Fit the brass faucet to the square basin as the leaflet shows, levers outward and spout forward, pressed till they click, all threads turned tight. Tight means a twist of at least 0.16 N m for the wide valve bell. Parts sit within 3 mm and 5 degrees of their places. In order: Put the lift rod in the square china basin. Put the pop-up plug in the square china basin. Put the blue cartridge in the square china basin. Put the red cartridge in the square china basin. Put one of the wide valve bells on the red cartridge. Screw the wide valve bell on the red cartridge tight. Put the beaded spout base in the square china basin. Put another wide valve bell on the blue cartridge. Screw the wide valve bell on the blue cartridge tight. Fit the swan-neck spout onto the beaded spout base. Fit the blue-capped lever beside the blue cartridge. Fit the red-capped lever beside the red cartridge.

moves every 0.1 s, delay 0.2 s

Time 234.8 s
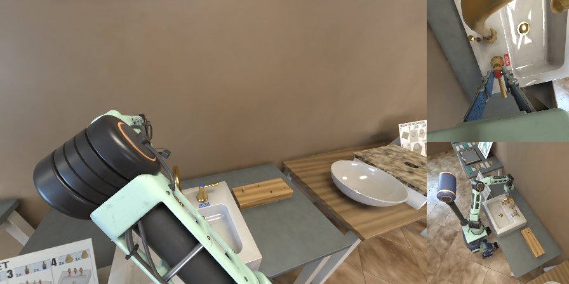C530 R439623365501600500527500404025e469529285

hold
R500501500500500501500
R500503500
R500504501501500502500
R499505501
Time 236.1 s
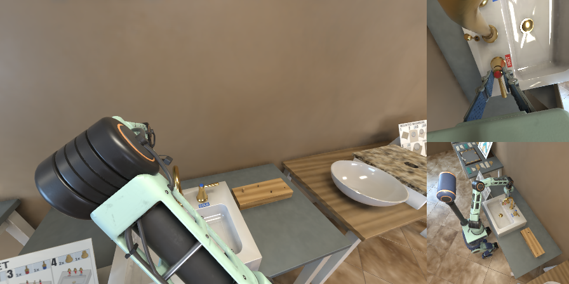C530 R439629365499600501527502404025e468530286

R500505500e495504500
R500505500e495504500
R500506500
R500508500
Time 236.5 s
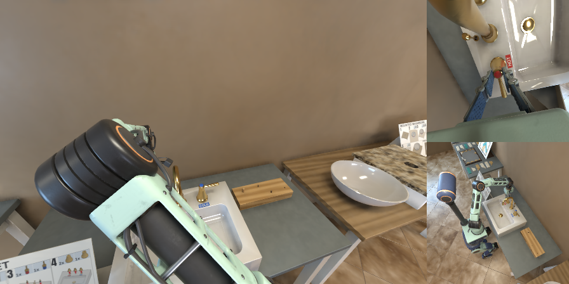C530 R439631365499600501527502404025e467531286

R500510500
hold
hold
R501503500
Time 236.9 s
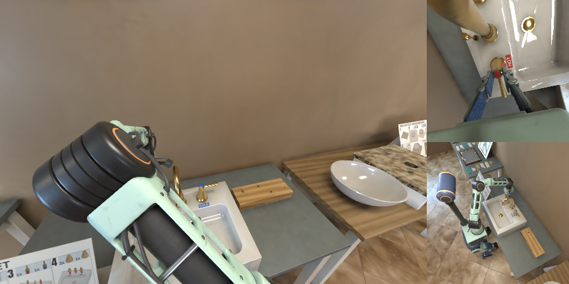C530 R439631365499600502527502404025e466531286

R501498500
R501496500
hold
hold
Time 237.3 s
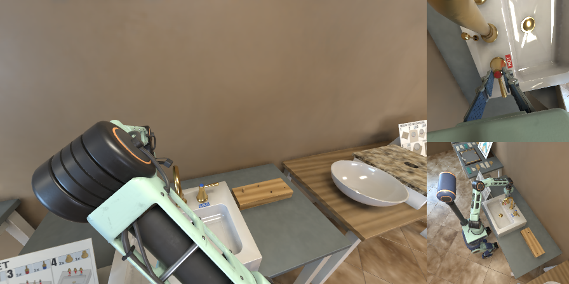C530 R439631365499600501527502404025e467531285

R500498500500501500519
R500499499
R500500499
hold
hold
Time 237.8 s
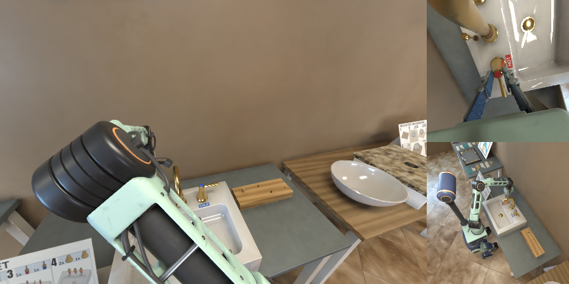C530 R439631365499600502526502404032e467531285

hold
R500500500
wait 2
R500490500
R500479498500499500525
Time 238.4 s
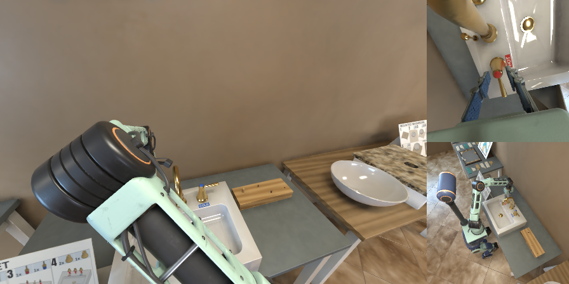C530 R439631365499600501526502404045e467531285

R499469491500493500500
R498462481500487499500
R497459468500480499500
R496460457499474499500
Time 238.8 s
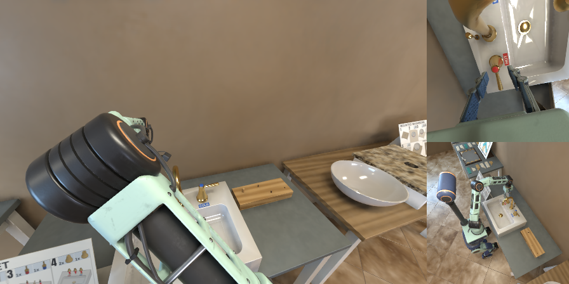C530 R439621362499600501533502406061e470528283

R495461452499470499500
R495462452499469499500
R495464454499473499500
R495465456499476499500
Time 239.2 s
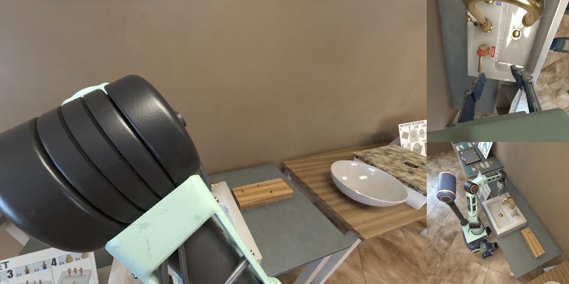C530 R436603343499600501567501426070e483517272

R496472466499483499500
R497482478498491500500
R498492489498496500500
R500498496
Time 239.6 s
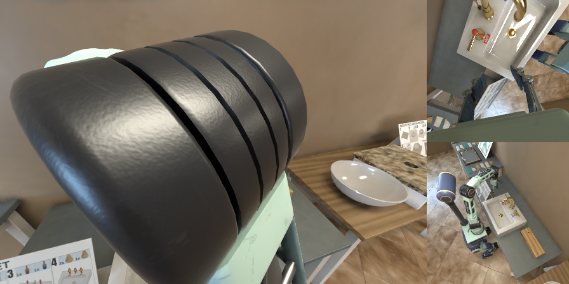C530 R434590327500600501587500450070e496510266

hold
hold
hold
hold
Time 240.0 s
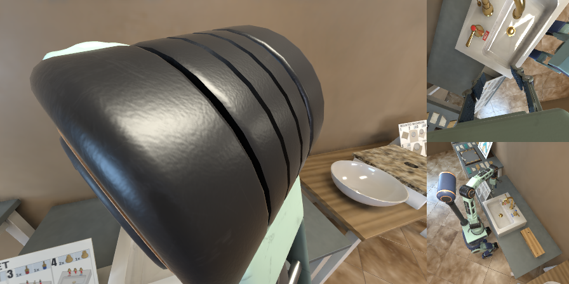C530 R434588325500600500588500452070e498510266

hold
hold
hold
hold
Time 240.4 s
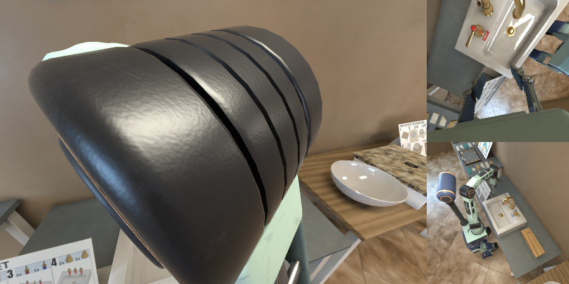C530 R434588325500600499588500452070e498510266

hold
hold
hold
hold
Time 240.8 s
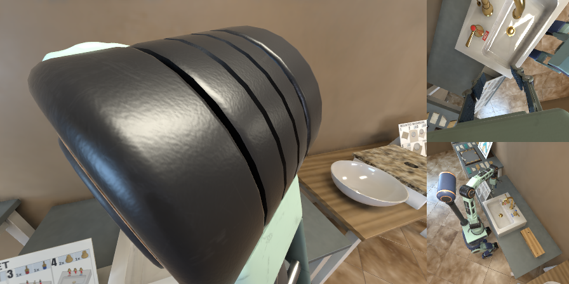C530 R434588325500600499588500452070e498510266

done
